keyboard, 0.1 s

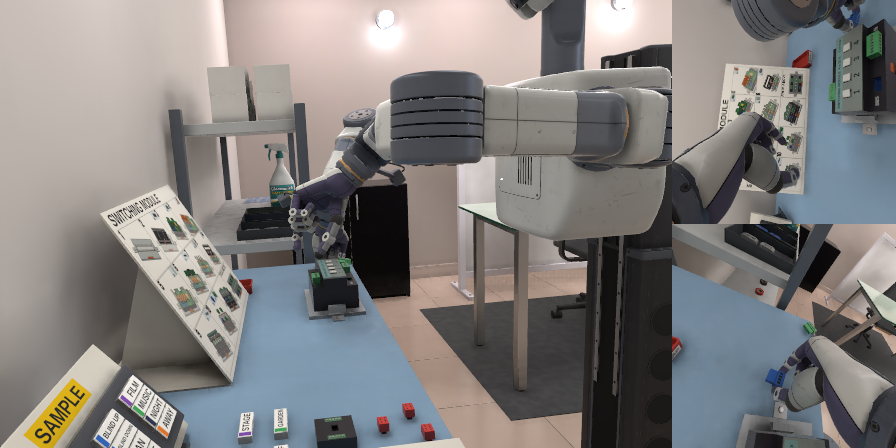R -57 317 1146, -19 98 0, 12 3 99, 9, tips 15 29 124, 15 63 125, 7 44 70, -10 40 62, -21 40 56. L -56 189 856, -31 87 -39, 79 0 -62, 26, tips 15 -18 124, 15 -75 125, 7 -43 74, -10 -40 66, -22 -39 59. Base. Camera 351, -1 18 98, 100 6 0

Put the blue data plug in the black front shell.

R> a5 r12 s2 k5 e1 l2 x9 middle 0 0 -2
